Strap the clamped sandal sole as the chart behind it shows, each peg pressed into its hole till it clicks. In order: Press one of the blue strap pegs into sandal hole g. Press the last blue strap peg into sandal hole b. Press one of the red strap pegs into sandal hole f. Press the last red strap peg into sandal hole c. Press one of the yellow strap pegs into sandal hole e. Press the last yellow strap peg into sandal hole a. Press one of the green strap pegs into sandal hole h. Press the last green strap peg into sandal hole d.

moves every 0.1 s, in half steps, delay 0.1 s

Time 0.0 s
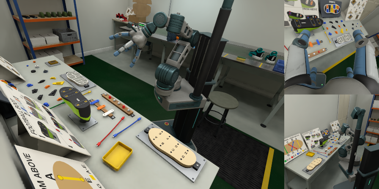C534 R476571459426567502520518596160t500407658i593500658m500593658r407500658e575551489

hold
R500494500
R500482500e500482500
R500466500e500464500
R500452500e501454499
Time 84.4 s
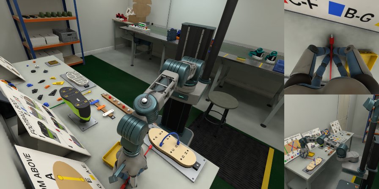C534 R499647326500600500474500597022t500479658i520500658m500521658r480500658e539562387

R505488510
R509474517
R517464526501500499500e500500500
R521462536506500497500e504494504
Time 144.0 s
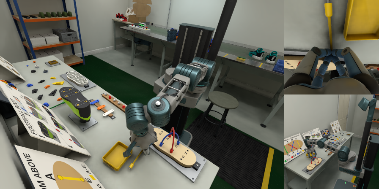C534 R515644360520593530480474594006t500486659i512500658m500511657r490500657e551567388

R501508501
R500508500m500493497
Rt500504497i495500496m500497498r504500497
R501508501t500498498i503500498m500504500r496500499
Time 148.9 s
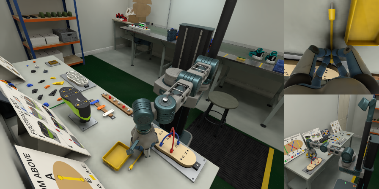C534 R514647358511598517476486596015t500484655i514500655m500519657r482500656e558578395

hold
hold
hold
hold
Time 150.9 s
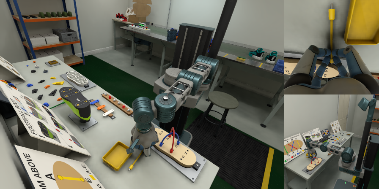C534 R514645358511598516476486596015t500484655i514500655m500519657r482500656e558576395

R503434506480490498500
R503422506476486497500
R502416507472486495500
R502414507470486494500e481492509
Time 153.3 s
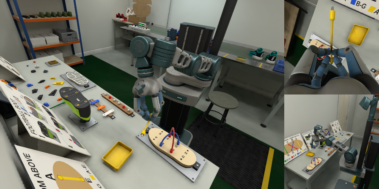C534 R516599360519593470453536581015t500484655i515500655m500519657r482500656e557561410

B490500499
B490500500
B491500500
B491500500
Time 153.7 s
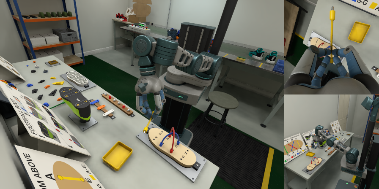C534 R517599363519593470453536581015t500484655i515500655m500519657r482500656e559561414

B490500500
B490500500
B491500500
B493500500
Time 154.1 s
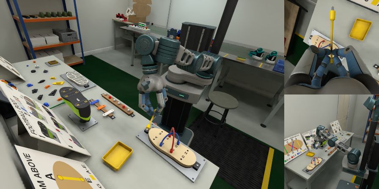C534 R520599367519593470453536581015t500484655i515500655m500519657r482500656e562561417

B494500500
B495500500
B496500500
B497500500
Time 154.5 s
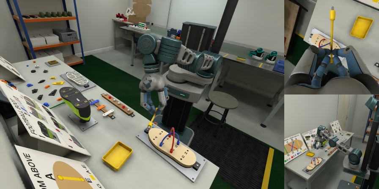C534 R522599369519593470453536581015t500484655i515500655m500519657r482500656e563561420

hold
B499500500
B497500500
B495500500
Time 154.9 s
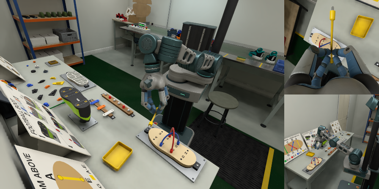C534 R522599370519593470453536581015t500484655i515500655m500519657r482500656e564561421

B493500500
B491500500
B491500500
B491500500
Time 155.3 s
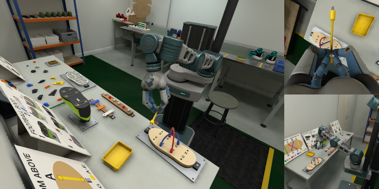C534 R524599372519593470453536581015t500484655i515500655m500519657r482500656e565561423

B491500500
B492500500
B494500500
B495500500
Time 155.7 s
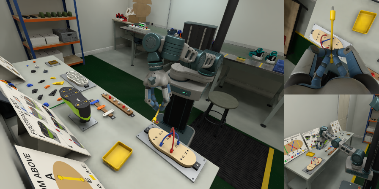C534 R526599376519593470453536581015t500484655i515500655m500519657r482500656e567561426

hold
hold
hold
hold
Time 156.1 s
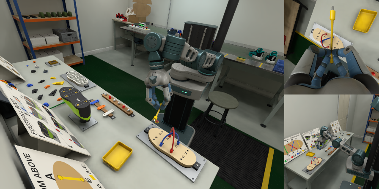C534 R527599377519593469453536581015t500484655i515500655m500519657r482500656e568561427

hold
hold
hold
hold
R503500506494498500500
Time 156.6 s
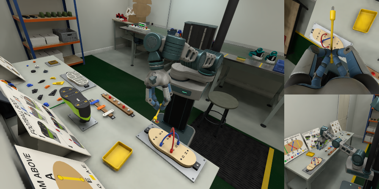C534 R527599377519593470453536581015t500484655i515500655m500519657r482500656e568561427

R503498506489496500500
R505498507483492501500e483508489
R506498505485492502500e479490481
R503500503490496502500e484486479
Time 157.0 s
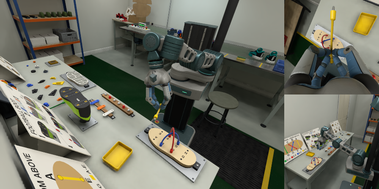C534 R527599377520591463450541576016t500484655i515500655m500519657r482500656e567562429

hold
R504502504
hold
hold
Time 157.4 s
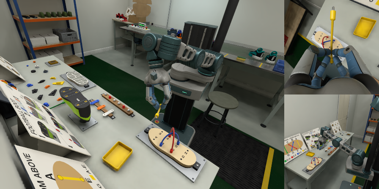C534 R527599377519589460449544574016t500484655i515500655m500519657r482500656e567559428

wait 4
R504502504
hold
hold
hold
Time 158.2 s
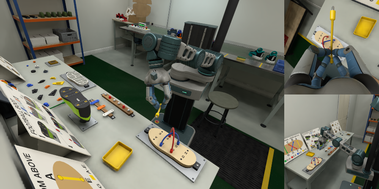C534 R527599377519590460449544574016t500484655i515500655m500519657r482500656e567559428

R502500510504500501500
R499500518510500501500e491498483
R494500527516500501500e492494488
R490502537518500501500e490492490
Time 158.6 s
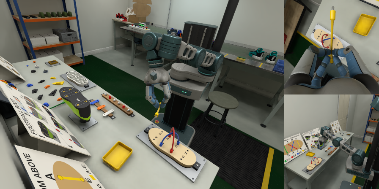C534 R526599379519591465449540576016t500484655i515500655m500519657r482500656e567558429

R486500542521502503500
R485498543524502503500
R485498540523500505500
R484498537521500506500
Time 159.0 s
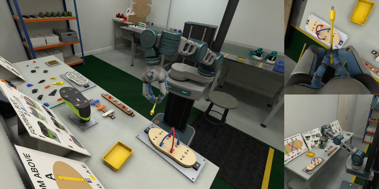C534 R523598387518596478449529581016t500484655i515500655m500519657r482500656e568552430

R488498530517500505500
R494498521510500504500
R499500513506500503500
R502500507
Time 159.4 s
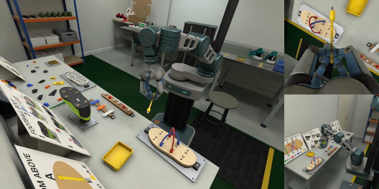C534 R520598393515598490448516584016t500484655i515500655m500519657r482500656e568545431

hold
hold
hold
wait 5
R504504504503500503500
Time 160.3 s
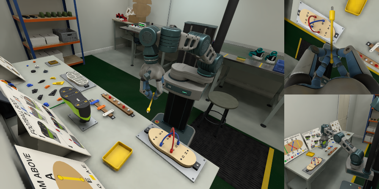C534 R520598394515598491448516584016t500484655i515500655m500519657r482500656e569544431

R504504504509500505500
R506504503514500508500
R504504501517500511500
R504504504519500512500
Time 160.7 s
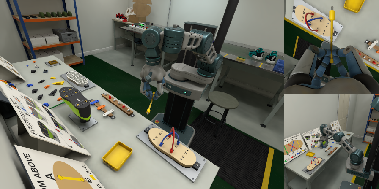C534 R520598394511599499448507585016t500484655i515500655m500519657r482500656e570542430

R504506504519498512500
R504506504516500509500
R506504503512500505500
R504502504506500503500
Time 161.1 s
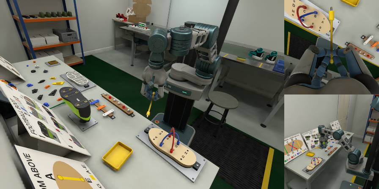C534 R520599394504599512447492585015t500484655i515500655m500519657r482500656e573534427

hold
hold
hold
hold
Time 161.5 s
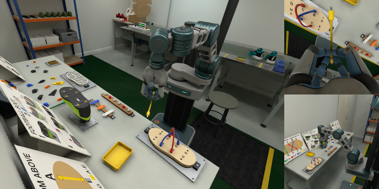C534 R520599394504599514447490584016t500484655i515500655m500519657r482500656e573532426

hold
R503504503
Re490496496
Re492490503
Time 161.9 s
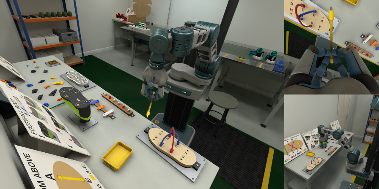C534 R520599394504599514447490584016t500484655i515500655m500519657r482500656e573532426

Re490484505
R502502504499500501500e487482502
R503502503e484478499
R503502503e479474497
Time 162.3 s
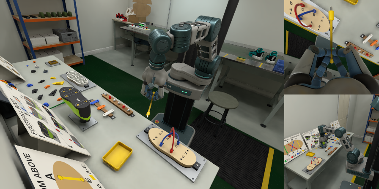C534 R520599394503599514447490584016t500484655i515500655m500519657r482500656e575527431

R501500501e474472495
Re471478493
Re469482493
Re464484494
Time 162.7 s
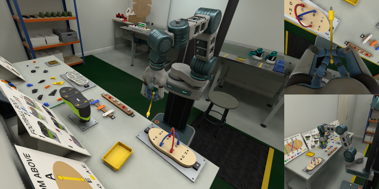C534 R520599394503599514447490584016t500484655i515500655m500519657r482500656e574520434

hold
hold
Re475504485
hold
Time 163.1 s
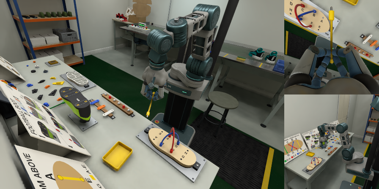C534 R520599394503599514447490584016t500484655i515500655m500519657r482500656e572517435

hold
hold
hold
hold
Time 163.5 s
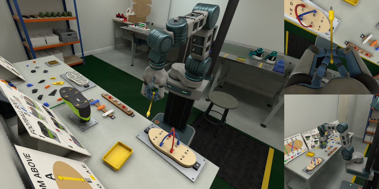C534 R520599394503599514447490584016t500484655i515500655m500519657r482500656e571516436

hold
hold
hold
hold
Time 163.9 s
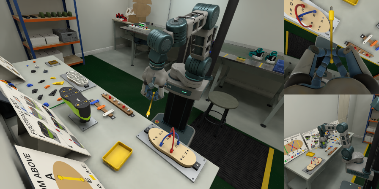C534 R520599394503599514447490584016t500484655i515500655m500519657r482500656e571516436

hold
hold
hold
hold
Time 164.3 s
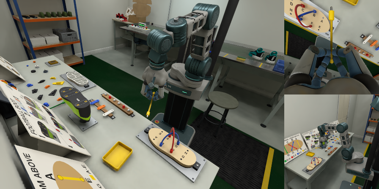C534 R520599394503599514447490584016t500484655i515500655m500519657r482500656e571516436

hold
hold
hold
hold
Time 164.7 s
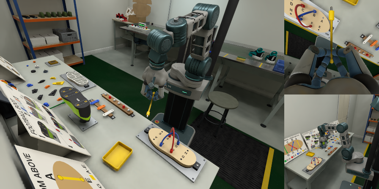C534 R520599394503599514447490584016t500484655i515500655m500519657r482500656e571516436

hold
hold
hold
hold
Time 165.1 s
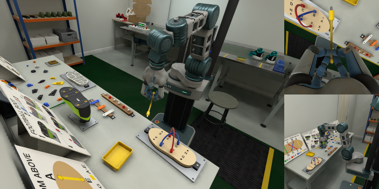C534 R520599394503599514447490584016t500484655i515500655m500519657r482500656e571516436

hold
hold
hold
hold
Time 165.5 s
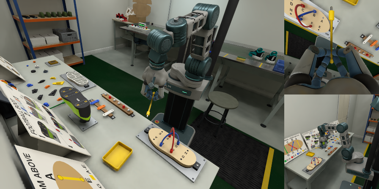C534 R520599394503599514447490584016t500484655i515500655m500519657r482500656e571516436

hold
hold
hold
hold
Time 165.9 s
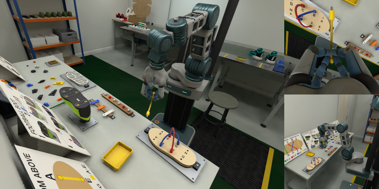C534 R520599394503599514447490584015t500484655i515500655m500518656r483500656e571516436

Rt500502499i496500498m500496498r505500498
Rt500500501i499500500m500499500r502500500
hold
hold
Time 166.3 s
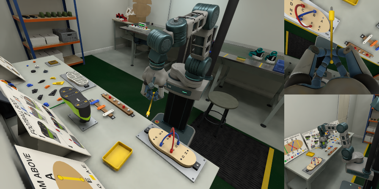C534 R520599394503599514447490584013t500484656i515500655m500516656r484500655e571516436

Rt500501500i498500499m500498499r503500499
hold
hold
hold
Rm500497499
